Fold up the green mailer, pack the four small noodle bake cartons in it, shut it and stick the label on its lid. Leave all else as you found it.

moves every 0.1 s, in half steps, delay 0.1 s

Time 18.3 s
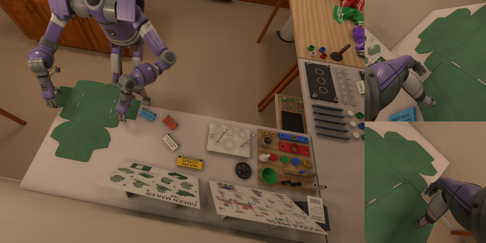C566 R319743397500600507506507400079t515499624i521592626m504594626r488595622e292719483 L422743374502600507540493591079t515501624i521407626m504407625r488405622e486703444

R566482544480452490500 L493480475477530527500
R582486555475440487500i500501500 L495484473470538534500
R589488560472434483500 L496488470465540539500
R587490559472438483500 L495492474464538537500
R584492557475440485500 L495494474466536535500
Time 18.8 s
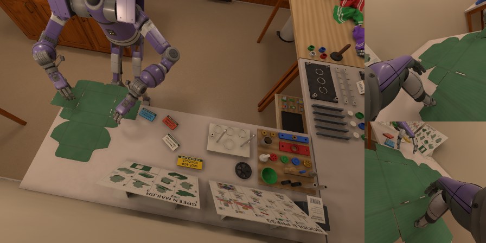C566 R336739407510599491547488412080t515499624i521594625m504594626r488595622e288720494 L419739367478597489561523576080t515501624i521406625m504406625r488405622e491703449

R580496554479444484500 L495494473468536535500e465552507
R577498552480446483500 L495496473468538535500e435572498
R573502551483450485500 L491500473466540537500
R562510547489458486500 L487498474466538535500
R546522538494468489500 L483498477473530528500
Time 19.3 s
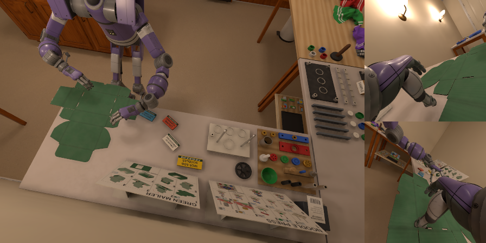C566 R359738423532593481580463454080t515499624i521594625m504594626r488595622e288721502 L416737359439575476566565537080t515501624i521406625m504406625r488405622e480715449

R534536530497478493500 L482498481481520518500
R520540519499488494500 L479508488491510508500
R510538508499494496500 L475522495496504503500
R502534500500498500500 L469526500
R499532496 L470514504
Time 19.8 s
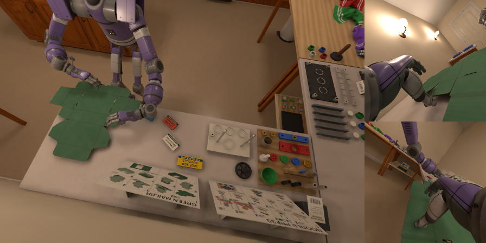C566 R366746428539590484584457467080t515499624i521594625m504594626r488595622e291724505 L410739355427564476561577520080t515501624i521406625m504406625r488405622e466716440

R499524496 L471504506
R500512498 L471502508
L469502506
L471502506
L476502505
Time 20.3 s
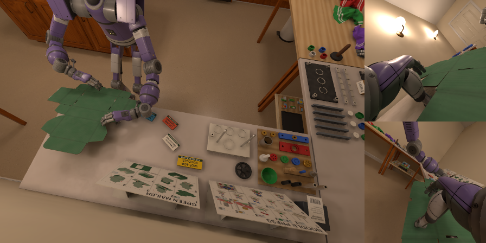C566 R366750427539591484584458467080t515500624i521594625m504594626r488595622e293725505 L402740357427565476561576520079t515500624i521406625m504406625r488405622e463719441

Lt500501500
L496502501
hold
hold
R487484496t500493500i500506500m500506499r500506500 L505506503t500495500i500507500m500505500r500506500
R474466491t501486498i500507500m500511499r500511500 L509510506t500490500i500512500m500511500r500511500
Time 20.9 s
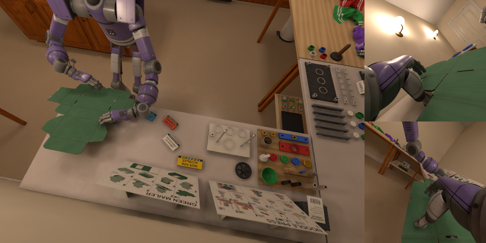C566 R366750427539591484584458467080t515499624i521594625m504594626r488595622e292725505 L400740357428565476561576520079t515500625i521406625m504406625r488405622e462720442

R474456472504500509500t500485497i500507500m500511500r500511500 L512512508t500489500i500513500m500512500r500512500
R481458453508500521500t500489496i500506499 L509510506t500503500i500513500m500512500r500512500
R485468423515500536500t500497499 L507506503t500507500i500511500m500512500r500512500
R484478397519500547500t500502501 Lt500497500i500501500m500500499r500504500
R483494389519504543500t500504502 Lt501483498i500504499m500500499
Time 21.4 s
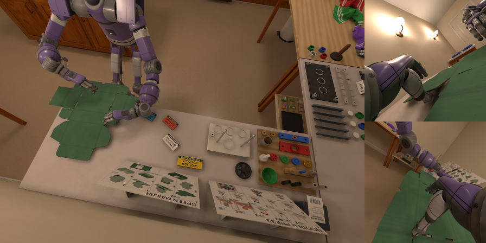C566 R359741415521597492591477464096t516483621i521605624m504606626r487607622e290720490 L402742359427564476561577520050t515490625i521426625m504424626r488424622e463721443

R481510400512508532500 Lt502467493i499512497m500503498r500498500
R487532441505506517500 Lt504461488i499519495m501509497
R493548477 Lt503473490m501507498
R498550498 Lt498518505i501492503m500502502r500505500
R498542500m500499500 Lt497529508i501487504
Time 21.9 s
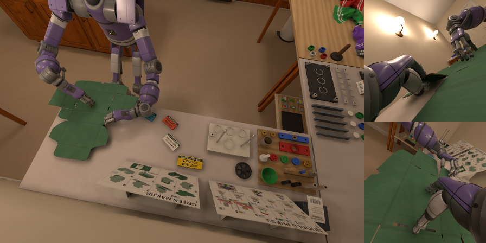C566 R355747398502600500592498460096t516487623i521605624m504609625r487607622e298715469 L402742359427565476561576520005t518455617i520439622m505429622r488423622e463721444

R500534502m500497500 Lt497531507
R499536504m500497501 Lt499519502i500497501
Rt499503501 Lt500502500
Rt499505502m500497502 Lt501493499
Lt501490499
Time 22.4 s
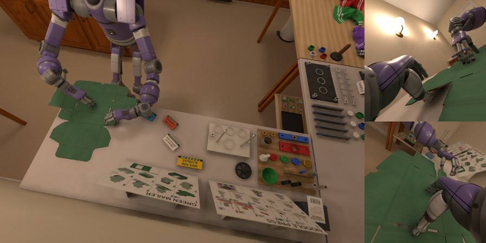C566 R356749398503600497591496460096t515484622i521605624m504607624r487607622e299716470 L403742359427564476561576520044t514487625i521428626m504428625r488427622e463721443

Rt499506502m500497503
Rt499507502 Lt501495500
Rm499497503 Lt500496500
Rt499507502m499496503 L499502494
Rt499508503m499496503
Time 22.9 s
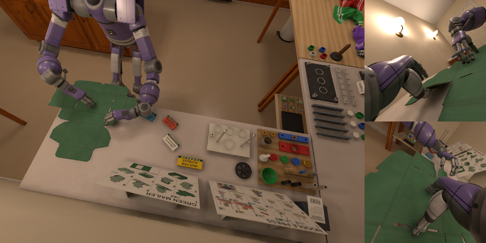C566 R356749398503600497591496460096t515485622i521605624m504608624r487607622e299717470 L403742359427564476561576520034t515478624i521428626m504428625r488427622e463721443

R496536503 L499502494
Rt500509503m499495503
Rt499509503
Rt499510503m499495503 Lt500500499
L489492504503500495500
Rt499510503 L471476520505500485500e538496515
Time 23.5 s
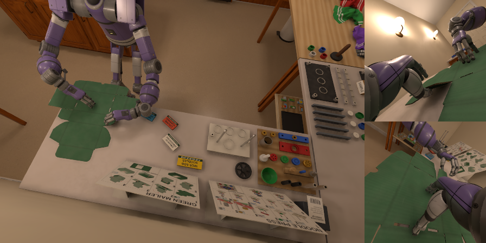C566 R356749398503600497591496460096t515486622i521605624m504607625r487607622e299717470 L403742359427564476561576520034t515477624i521428626m504428625r488427622e463721443

Rt499510503m498494503 L452468528508504476500
Rt499511503 L437470522509510472500t501499501
L427478510510514469500
L422496505510516466500
Rt499512503 L428516506508512468500t502498500
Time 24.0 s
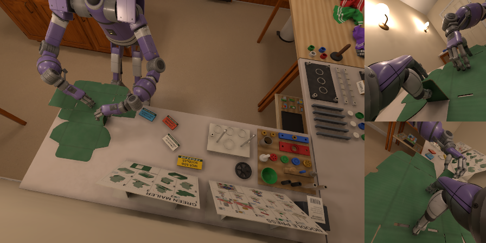C566 R356749398503600497591496460096t515486622i521605624m504607626r487607622e299717470 L390736365442580484577560520036t514479625i521428626m504428625r488427622e467716440

L440532504505508475500t503497500
Rm498493502 L458538502504504481500
L473534499503502485500
Rt499513503 L495510497502506489500t501499499
L519476492502516489500
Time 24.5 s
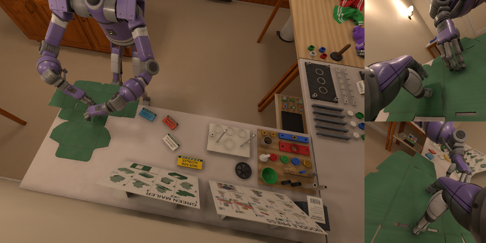C566 R356749398503600497592496460096t515486622i521605624m504608625r487607622e299717470 L377743367460591492590541517034t516477625i521428626m504428625r488427622e459711433

Rm499492502 L537466491504524481500
L547476491506526470500t500501500
Rt500514504 L552492494510526459500t499502501
L556496495512528449500
Rt500515504m498491503 L546500495511522453500t499501500
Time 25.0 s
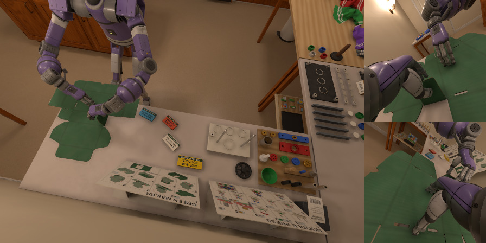C566 R356749398503600497592496460096t515486622i521605624m504608625r487607622e299717470 L387738366480598502598520500034t516477624i521428626m504428625r488427622e457700425

L524500495507510474500
L506502497502502491500
Rt499514504
Rm498490503
Lt500493500i500507500m500491500r500501500
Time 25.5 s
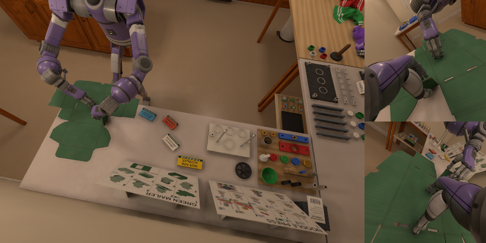C566 R356749398503600497592496460096t515487623i521605624m504608625r487607622e299717470 L394737367502600508600499491035t515478624i521428626m504428625r488427622e452693420

Rt500515504 Lt502478498i501512499m500485501
Rm499489503 Lt502477497i501517495m500483501
Lt503480497i500517494m500483500
Li499516493m500485499
Lt501489497i498515492
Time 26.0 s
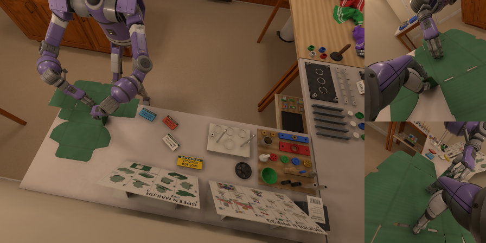C566 R356749398503600497592496460096t515488623i521605624m504608625r487607622e299717470 L394737367502600508600499491016t517459623i522443623m504412626r488428622e452693420

Lt502484494i498515492
Rm499488503 Lt502478490
Lt503475488
Rt500514503 Lt502474488
Rt500513503 Lt502474487
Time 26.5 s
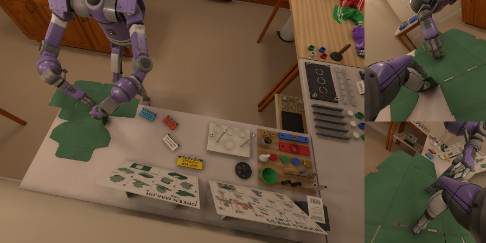C566 R356749398503600497592496460096t515488623i521605624m504608625r487607622e299717470 L394737367502600508600499491019t517456623i521444622m504400625r488428622e452693420

hold
Rm498487503
L500502498
L500498508496498501500
L500494520490496502500e548510517
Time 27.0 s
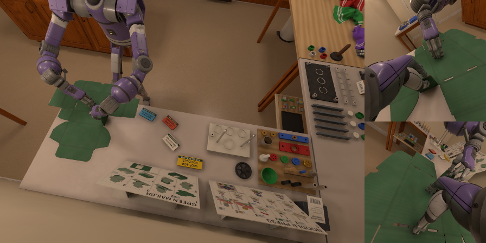C566 R356749398503600497592496460096t515487623i521605624m504607625r487607622e299717470 L394737367502600508600499491018t516454623i522442623m504400625r488428622e452693420

Rt500515504 L500496531488494502500
L500498533490494502500
L501502535494496501500
L501504536494496503500
Rt500516504 L501508535494496503500
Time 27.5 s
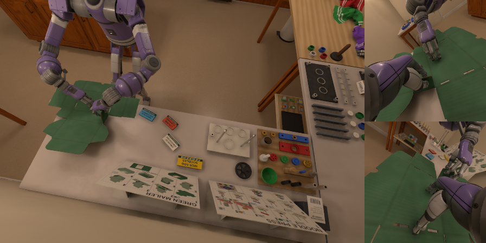C566 R356749398503600497592496460096t515487623i521605624m504607625r487607622e299716470 L395736373500600499600500497017t514453622i521441623m504400625r488428622e464697426

L500512533496496501500
Rm499487503 L496516533498494500500
L496520531498494502500
L496516521498496502500
hold
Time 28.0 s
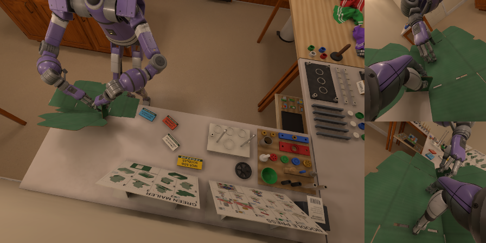C566 R356749398503600497592496460096t515487623i521605624m504607625r487607622e299716470 L395738381499600493600502503016t513451621i521440623m504400625r488428622e472700432

Rt500516504
hold
L497508505504500499500
Rt499517504 L492518514504494499500
Rm498486503 L490528522504486499500
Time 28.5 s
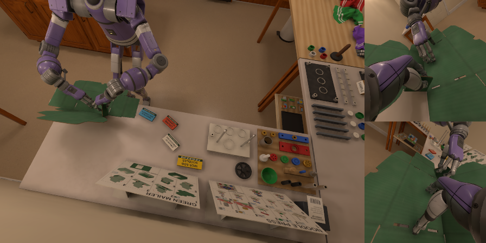C566 R356749398503600497592496460096t515487623i521605624m504607625r487607622e299716470 L395739382498600492600502505016t512451621i521440623m504400625r488428622e474701432

L488532525505486493500
L489532518506492487500
L488530512506496478500
L489530508506496470500
L491526504506498470500
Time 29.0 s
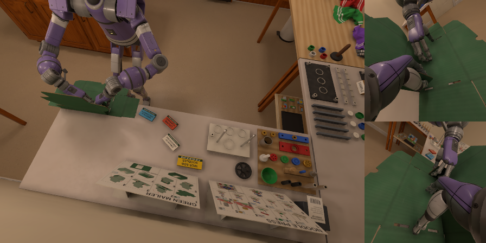C566 R356749398503600497592496460096t515487623i521605624m504607625r487607622e299716470 L393744386507600494599494515017t513451621i521439624m504400625r488428622e473703433

L492524500505500475500
Rt500516504 L494524499506500478500
Rt501516503m499485502 L498528498506500480500t501498498r499499500
Rt501515503 L500530500t502497497m500498502r499497500
L502532500506500489500t503496496m499499502r498496500
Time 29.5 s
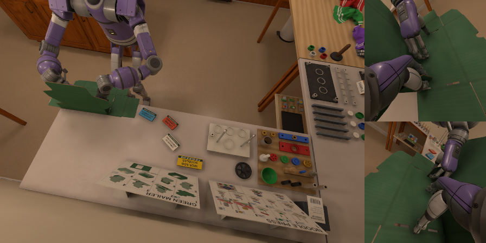C566 R356749398503600497592496460096t514488623i521605624m503607625r487607622e299716470 L392745387525597495596476517018t514454622i521441623m504401624r488429622e465701428

L506530501t504489495m499500503r500499500
Rt501516504 Lt505484494
Rt502516504 Lm499500503r501502500
Rm500485503
R494536503t501518503i500499500m500487502r500498500
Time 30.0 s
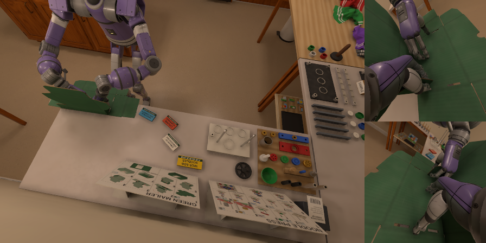C566 R356749398503600497592497460096t514487623i521605624m503607625r487607622e299716470 L391745387525597495596476517019t514460623i521448621m504404624r487428622e465701428

R485516505t501516502i500493501m500489501r500493500
R473494505t501518502i500488501m500486501r500488500
R460478506t501516501i500486500r500489500
R450470506499502496500t500505500i500489500m501488500r500489500
R422474507493508487500t500503500i500495500m500496500r500496500
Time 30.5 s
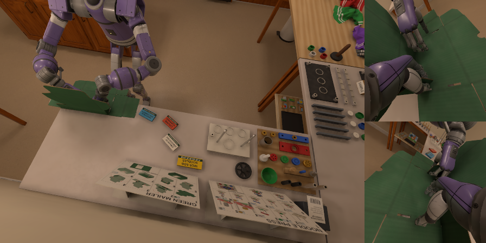C566 R350745400502600499592498460072t515505625i521591625m504594626r488594622e296715471 L391745386525597496596476516019t514460623i521448621m505405624r487428622e465701428

R392482509488516478500i500497500m500495500r500496500
R369486507482522469500m500497500r500497500
R360490503479526463500i500499500
R373494494479524465500r500498500
R391498484482522471500
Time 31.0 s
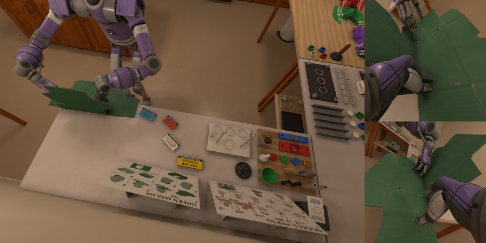C566 R320740401524595482579470447066t515506625i521587625m504587626r488588622e284712489 L391745386525597496596476516019t514460623i521448621m505405624r487428622e465701428

R428502455490514482500
R463508424497506493500
R505510420
R533510441
R547506479
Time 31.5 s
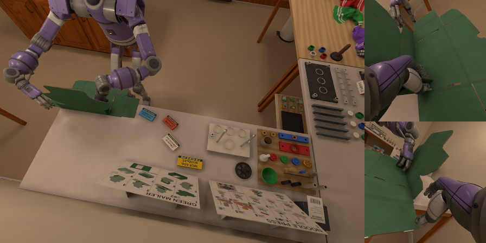C566 R309741387534590474571457444066t515506625i521587625m504587626r488588622e287713483 L391745386525597496596476516019t514460623i521448621m505405624r487428622e465701428

R548504515
R544504547500502500500
R541504565500506500500
R549504564500514500500
R564504555500522500500
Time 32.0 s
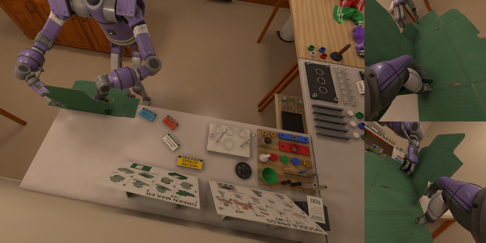C566 R320741395532591472569458441066t515506625i521587625m504587626r488588622e287716490 L391745386525597496596476516019t514460623i521447621m505405624r488428622e465701428

R572504535502532500500
R579504517502542500500
R578500501500548500500e552552525
R574500494498552500500e594580512
R564500484498558500500i501501500
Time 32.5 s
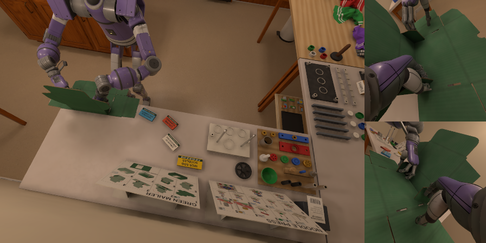C566 R339742402520591463544458421065t515506625i521586625m504587626r488588622e290723505 L391745386525597496596476516019t514460623i521447621m505405624r488428622e465701428

R555500471500562500500
R543500467500556500500
R524500477500534500500
hold
hold
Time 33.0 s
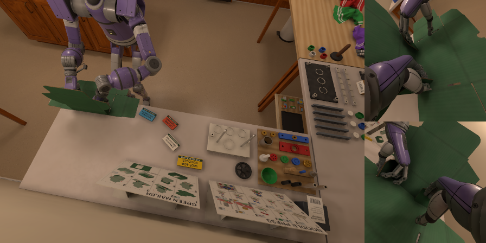C566 R349741396504590457508457410065t515506625i522587625m504586625r488588622e322740502 L391745386525597496596476516019t514460623i521448621m505405624r488428622e465701428

hold
Rm500502500
hold
R501506494
R501506494
